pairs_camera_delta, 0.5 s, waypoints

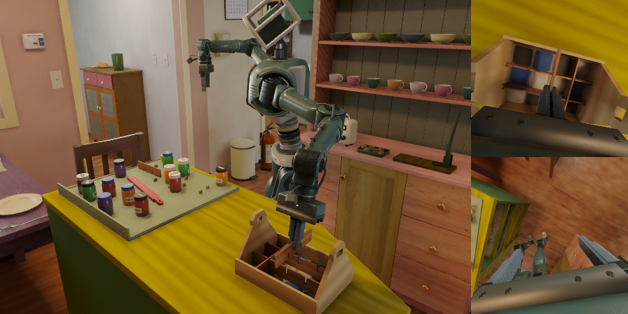R -155 -365 1938, 1 94 34, 10 -34 93, 110. L 147 216 929, -13 97 19, -74 -22 63, 3. Base. Camera 624, -1 -94 -34

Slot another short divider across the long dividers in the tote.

R: position x=+0 y=+0 z=+0 | L: position x=-1 y=+14 z=+5 rotation rx=-0.1 ry=-0.1 rz=-0.1 grip=-3 | base forward=+0 left=+0 turn_left=+0.0
